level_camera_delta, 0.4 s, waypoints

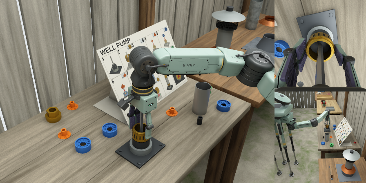R 24 644 747, 0 100 0, 59 0 -80, 59. Base. Camera 740, 1 56 83, 100 -2 0

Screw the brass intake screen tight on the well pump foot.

R500501500500614500490 B500500500
